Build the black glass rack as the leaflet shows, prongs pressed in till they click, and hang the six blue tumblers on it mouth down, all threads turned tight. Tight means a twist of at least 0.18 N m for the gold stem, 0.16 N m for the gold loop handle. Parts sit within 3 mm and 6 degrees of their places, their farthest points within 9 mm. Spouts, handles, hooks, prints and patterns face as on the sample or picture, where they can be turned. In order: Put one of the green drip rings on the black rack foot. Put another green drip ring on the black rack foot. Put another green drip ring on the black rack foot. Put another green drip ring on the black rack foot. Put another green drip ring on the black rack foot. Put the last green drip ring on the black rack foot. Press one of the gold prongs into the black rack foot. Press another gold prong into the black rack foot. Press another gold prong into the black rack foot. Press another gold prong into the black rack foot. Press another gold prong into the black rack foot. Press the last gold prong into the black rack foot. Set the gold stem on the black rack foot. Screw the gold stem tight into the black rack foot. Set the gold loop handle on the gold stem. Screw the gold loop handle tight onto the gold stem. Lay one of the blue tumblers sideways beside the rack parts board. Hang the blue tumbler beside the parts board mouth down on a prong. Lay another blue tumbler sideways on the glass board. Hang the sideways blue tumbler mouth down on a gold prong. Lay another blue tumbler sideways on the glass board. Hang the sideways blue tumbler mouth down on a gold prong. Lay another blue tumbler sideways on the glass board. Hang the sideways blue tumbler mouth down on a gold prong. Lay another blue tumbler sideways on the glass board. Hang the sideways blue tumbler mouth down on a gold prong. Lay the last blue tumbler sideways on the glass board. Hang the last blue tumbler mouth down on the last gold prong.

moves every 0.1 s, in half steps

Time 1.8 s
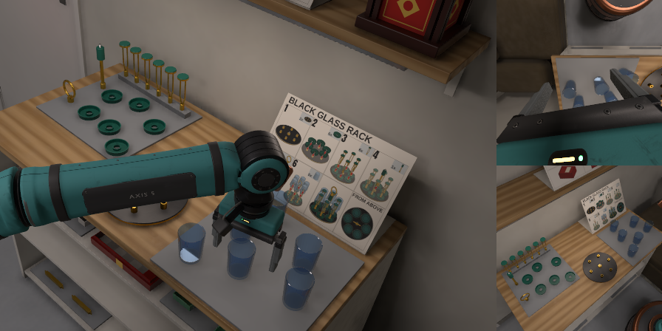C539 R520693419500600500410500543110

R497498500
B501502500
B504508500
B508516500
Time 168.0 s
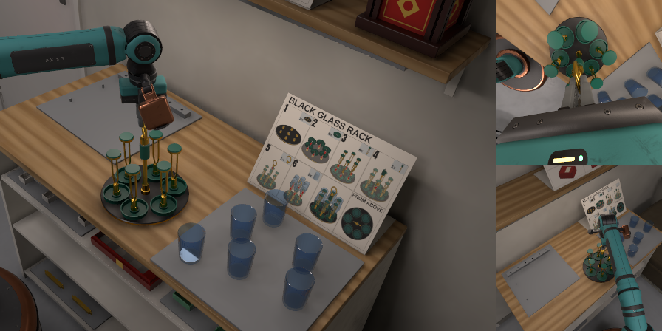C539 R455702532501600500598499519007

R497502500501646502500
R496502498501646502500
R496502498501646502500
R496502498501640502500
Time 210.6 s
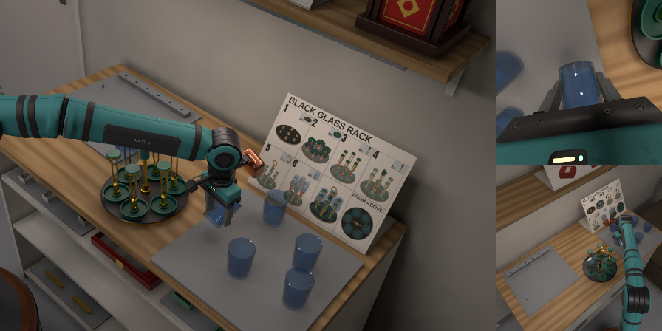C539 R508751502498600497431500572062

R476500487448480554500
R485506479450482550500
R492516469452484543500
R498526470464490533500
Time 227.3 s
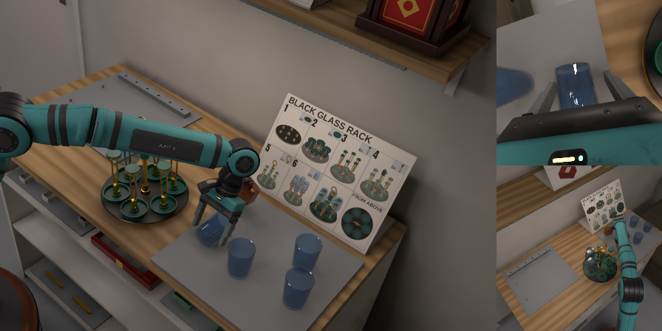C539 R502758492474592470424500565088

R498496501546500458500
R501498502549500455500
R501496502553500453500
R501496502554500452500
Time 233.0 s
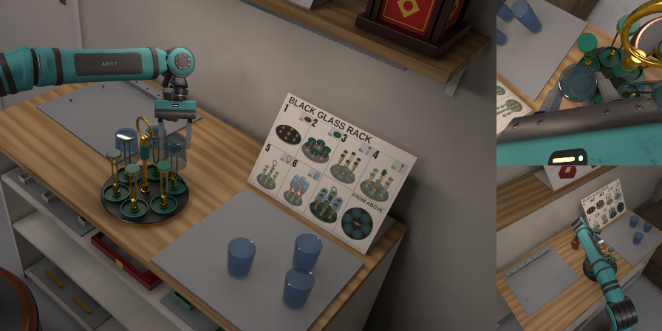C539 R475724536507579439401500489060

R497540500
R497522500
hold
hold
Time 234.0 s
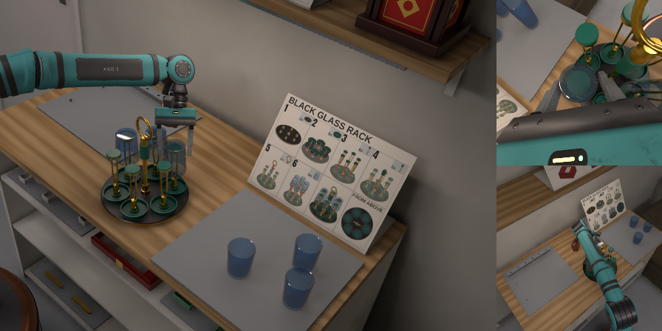C539 R475729536507580440401500489069

hold
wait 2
R496464508
R495432513504504499500
R499408508520512501500
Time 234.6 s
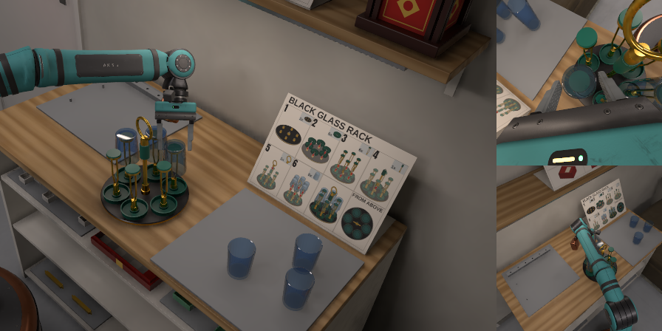C539 R474723538506580441401500490069

R506410491537524501500
R524438451552532500500
R537466417559538497500
R550490391563540495500
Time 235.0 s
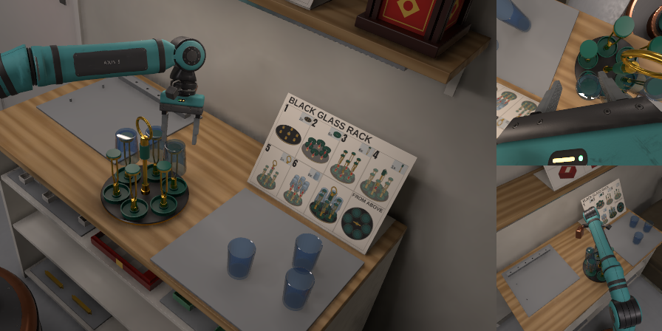C539 R479714530498594465400500507069

R553500381562540491500
R558506378562540488500
R558508378560540484523
R560514377559540480500
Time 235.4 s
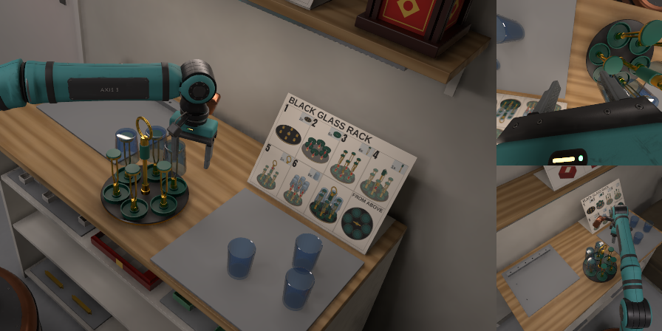C539 R488715511499600500405499530086

R561520378557538477500
R561528378555538474500
R564534379552538470500
R564540379551538469500
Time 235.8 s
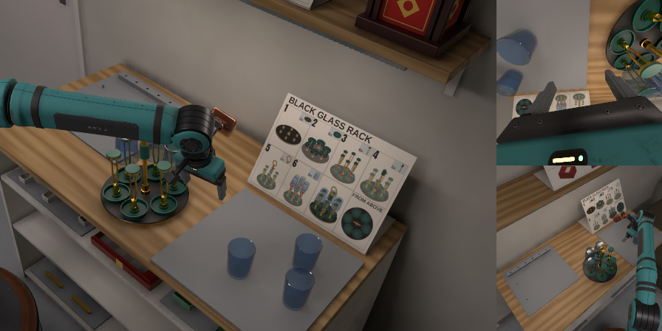C539 R499720491516594529413500550092

R564544379547538467500
R564546379546538465500
R564550379544538462500
R559560390542538458500
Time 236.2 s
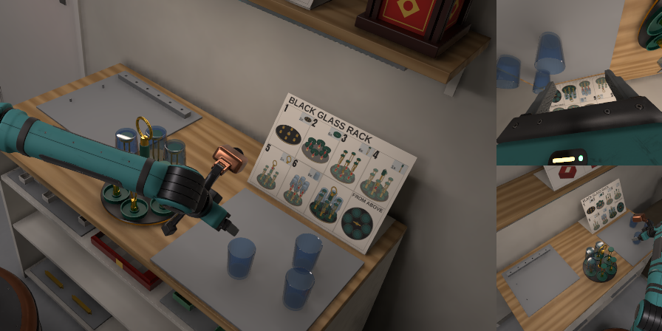C539 R510728472541578547426499567092

R552572404540538457500
R537578435534534459500
R521576463527528466500
R507554485515518477500
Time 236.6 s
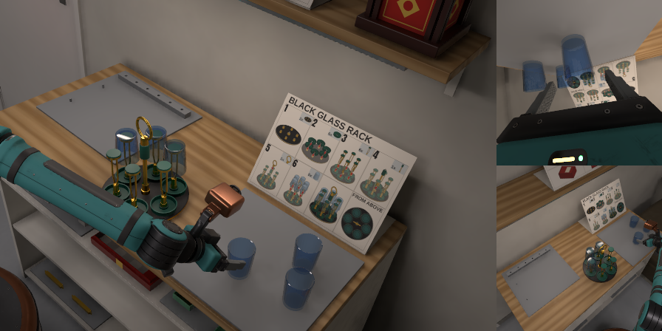C539 R516740461565557550439499579092

R500530497506510488500
hold
hold
hold
hold
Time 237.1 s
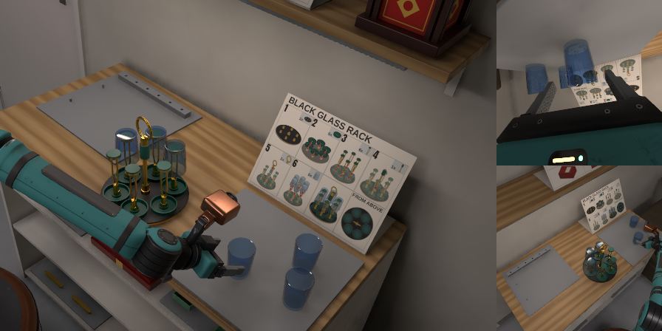C539 R517743461568554549441500581092

R510516510
R524536520
R535556529
R540562533
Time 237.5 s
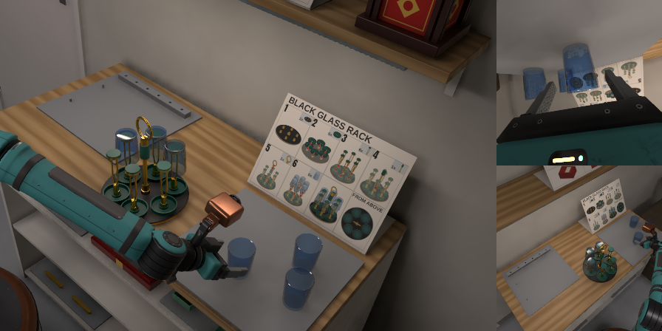C539 R520747464568554549441500581092

R536558531
R532550529
R521532519
R511516509
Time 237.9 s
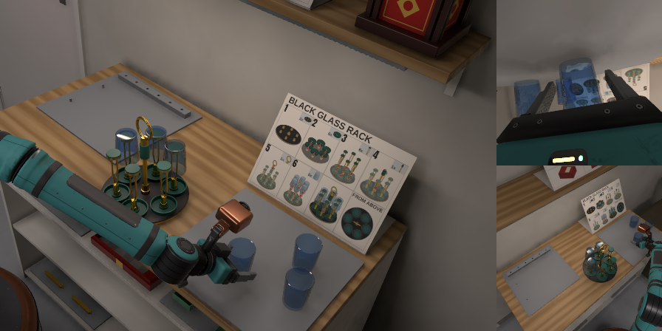C539 R526757469568555549441500581092

hold
hold
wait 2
R497498500500500500460
R497498500500500500460
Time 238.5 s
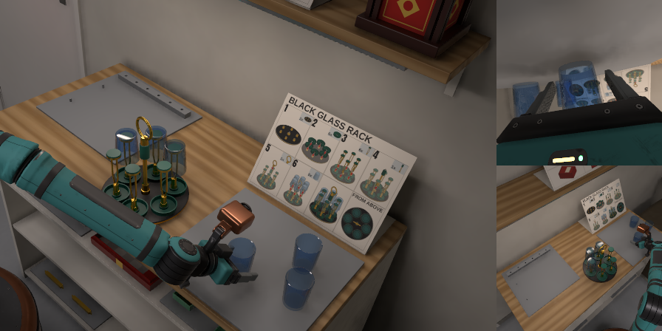C539 R526757469568554549441500581084

R497496500500500500460
R497496500500500500460
R497494500500500503490
R492478499494500509490
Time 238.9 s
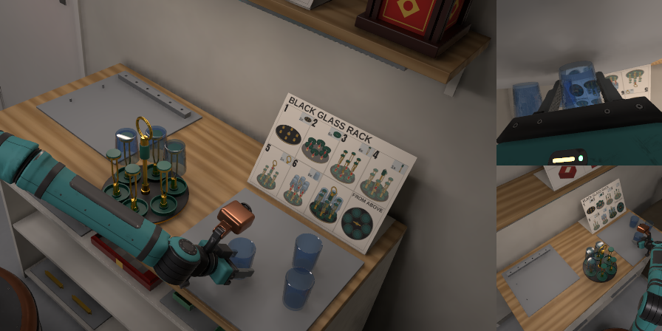C539 R526757469568555549441500581062

R486464500488502518490
R476456500479504532500
R468460500470506544500
R463468499462506554500
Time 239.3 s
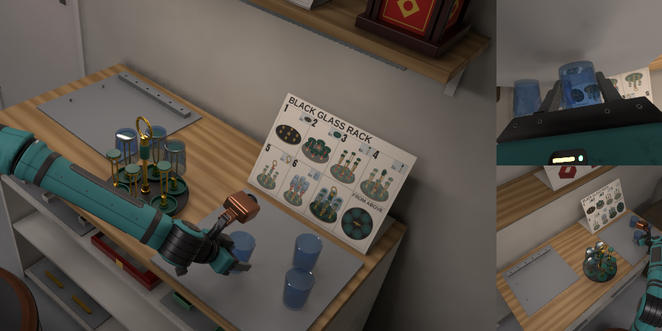C539 R523752470559569542442499582062

R460474496460508558500
R458478496459508560500
R455482495459510560500
R453490496461508562500
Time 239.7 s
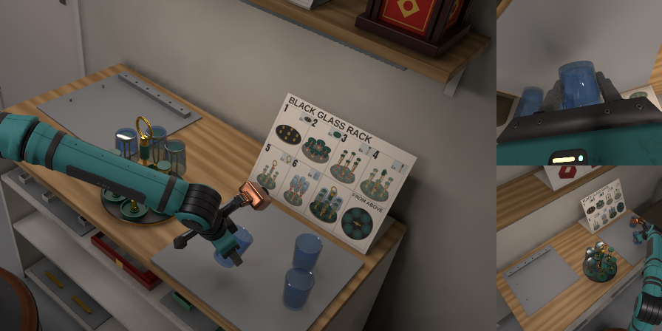C539 R517749469534591522446499584062

R453496496461508562500
R453504496462508564500
R454510498462508564500
R453516499463508565500
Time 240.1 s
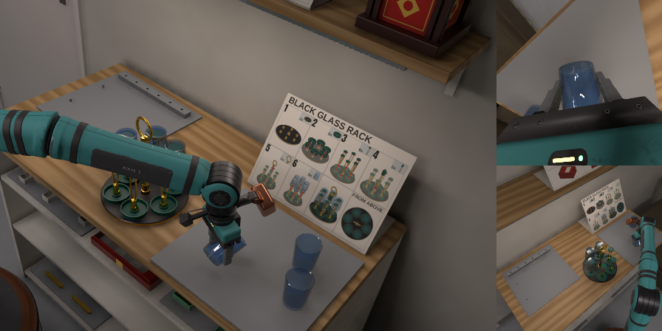C539 R510750469501600500450500587062

R452520502465508564500
R454522501468506562500
R458520503472506557500
R470524502481504543500
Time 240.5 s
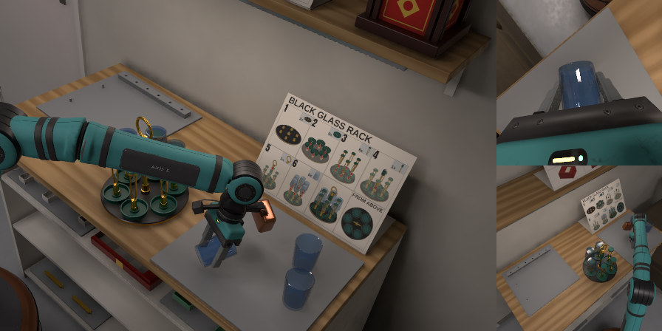C539 R503753469467593482454501589062

R480530502488502528500
R488526501
hold
hold
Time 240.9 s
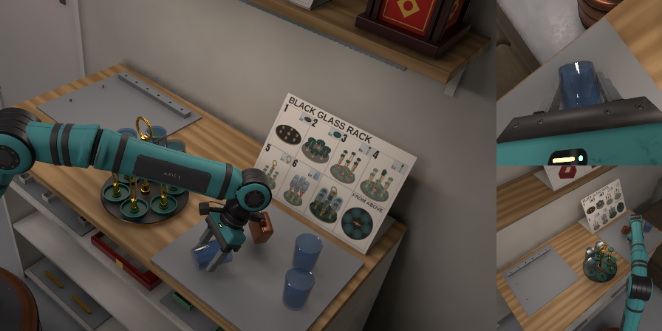C539 R501758469456587477455500589062

hold
hold
hold
R497498500500500500526
hold
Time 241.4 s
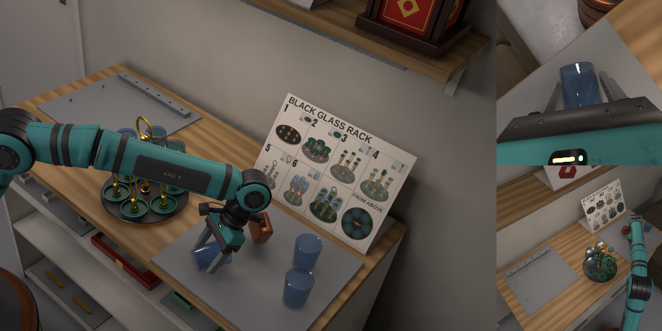C539 R501758469456587478455500589083

hold
hold
R499498498502500499500
R500498500507500485500
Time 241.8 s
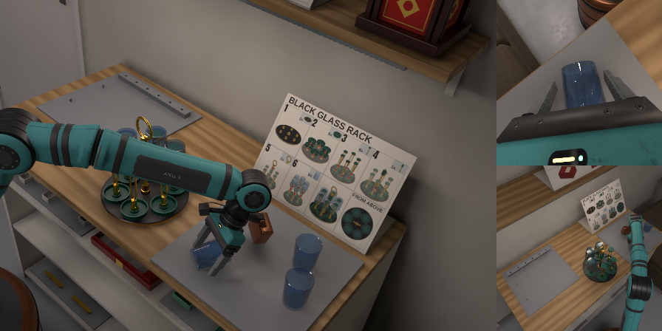C539 R501758469456587478455500589088

R500498500515500470500
R498496501524500454500
R498496501528500446500
R500498500529502440500
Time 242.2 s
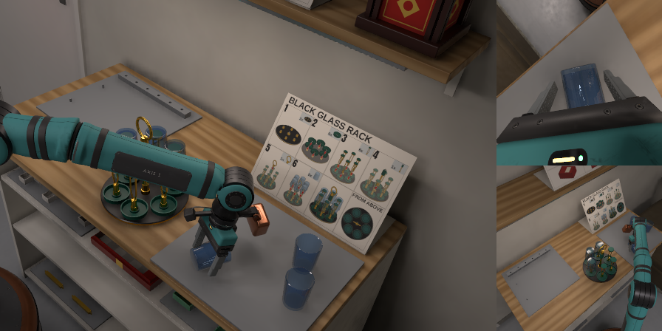C539 R501758469478597489454500589088

R503498500529502438500
R503496500533500435500
R501496502534500434500
R501496502534500434500
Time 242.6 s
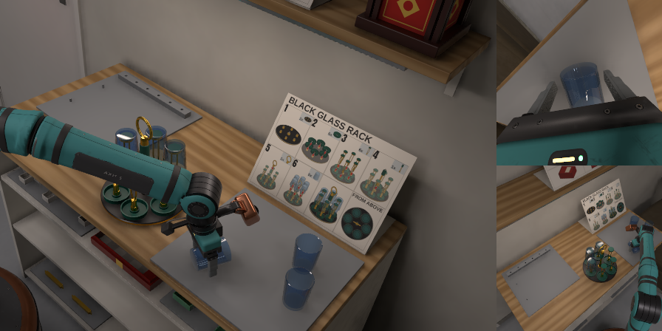C539 R502758470513599507455499589088

R501494502533500433500
R503494500533500433500
R502492499531500434500
R500492497531502436500
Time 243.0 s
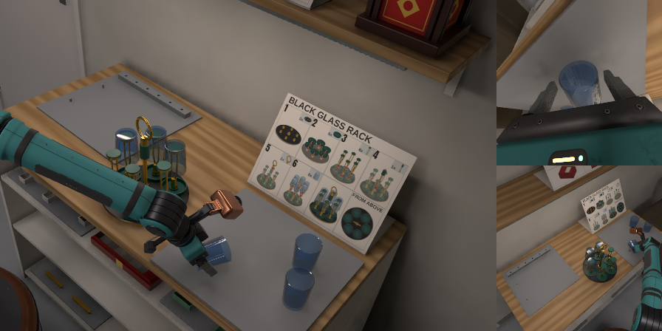C539 R502758470547585525454500589088

R499492498529502440500
R498492497528502446500
R498494497526502450500
R499494496519502462500
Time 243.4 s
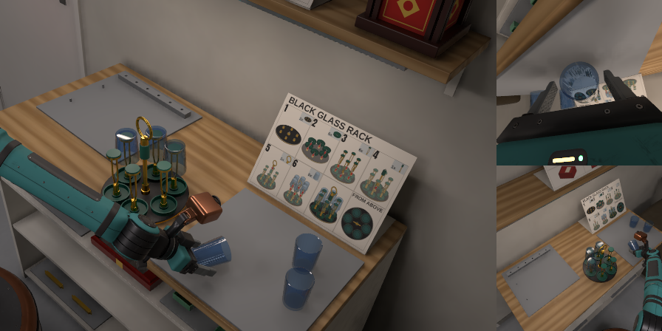C539 R502757470569562536454499589088

R499494496510502476500
hold
hold
hold
hold
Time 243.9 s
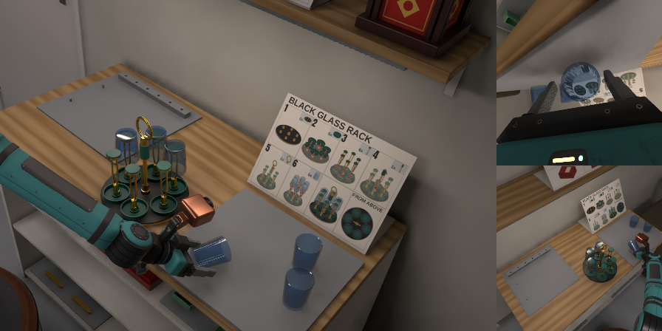C539 R502757470574556537455500589088

R496498505502500499490
R495498506502500499460
R495498506500500500460
R495496503500500500460
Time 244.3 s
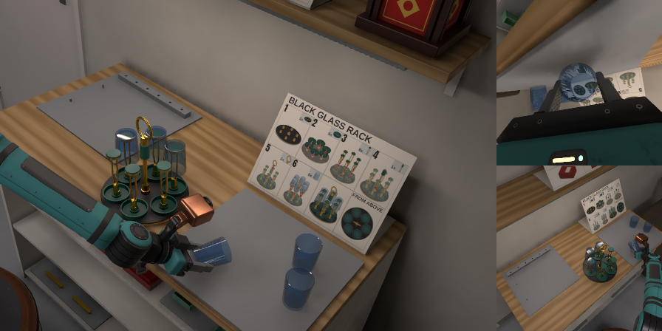C539 R502757470574556537455500589061

R497496502500500500490
R497492500500500500490
R498466497498504504490
R498438497495510511500
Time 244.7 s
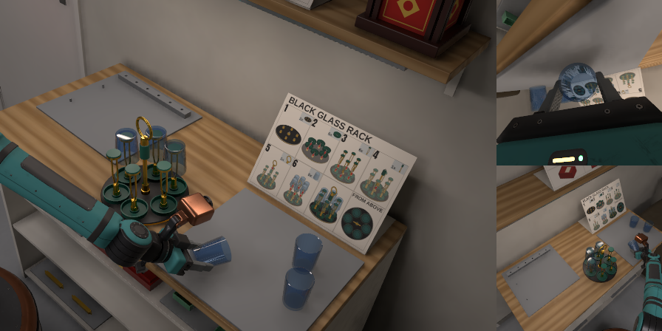C539 R502756471574557537455500589061

R493416497492518520500
R490408497490526527500
R486408498489530532500
R476408507488534535500
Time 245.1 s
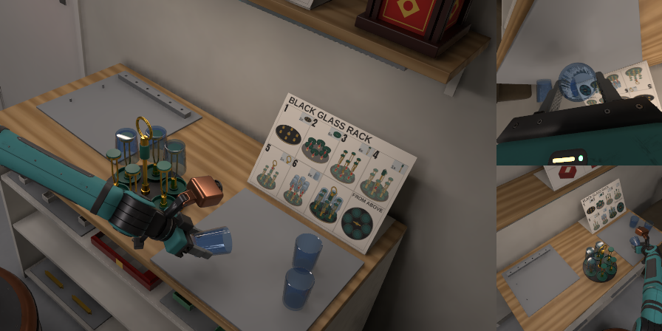C539 R501743471569568526466499594061

R463408517488536538500
R446412531490538541500
R431412544492540545500
R416414554494542546500
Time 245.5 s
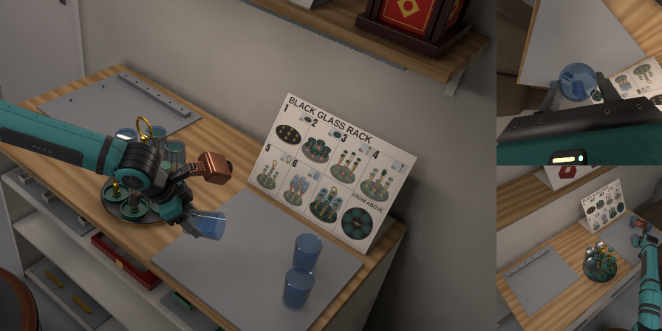C539 R494729475555583509486499599061

R407416566497544548500
R402420572500544549500
R399422576504544551500
R397426580507542551500
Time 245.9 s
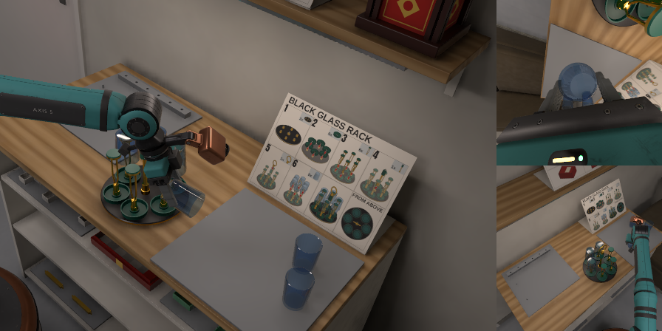C539 R479717486531595497511499599061

R395430584511544554500
R393436588515544553500
R390440590518546553500
R389446593523546553500
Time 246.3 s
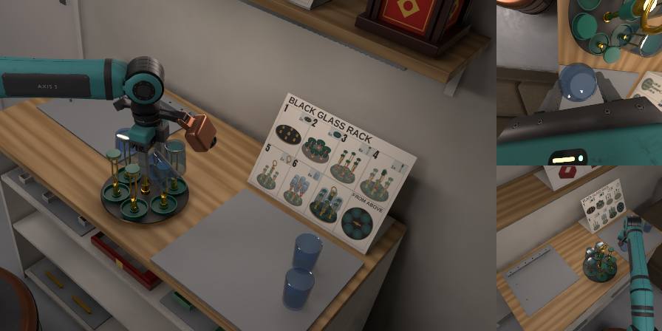C539 R463706500503600499535499594061

R390452597526546550500
R393458598530544550500
R394460599533544547500
R402472594537544545500
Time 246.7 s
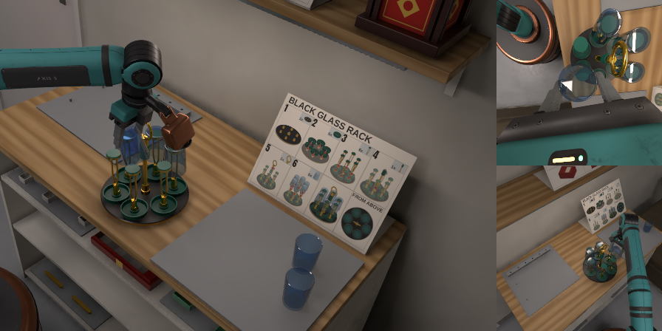C539 R445699515478596516558500581061

R417494583538546544500
R439522563538542539500
R464546540535536532500
R482548520527526520500
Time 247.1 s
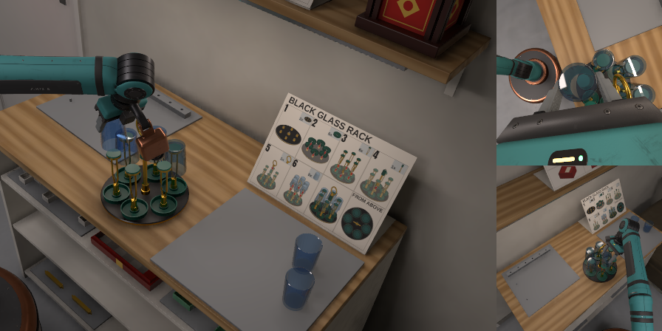C539 R434701527465584541576500565061

R493534507
R497514502508508504500
hold
hold
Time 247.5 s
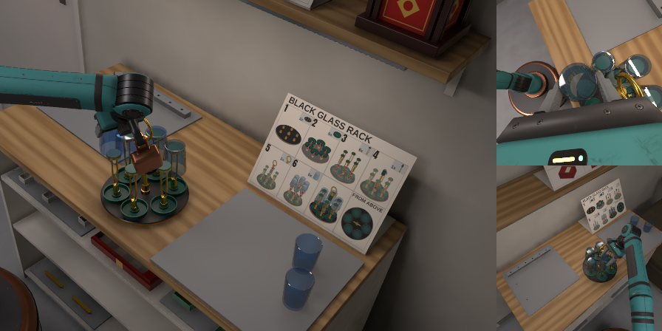C539 R434706528464579549581500559061

hold
R498522497
R497548495
R497578495
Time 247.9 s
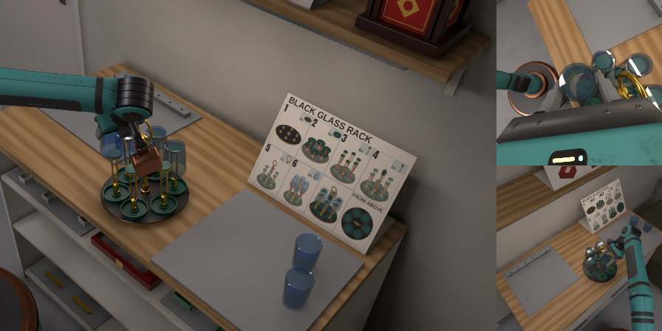C539 R434709528464579549581500559061

R496590498
R497588500
R497578500
R499560498
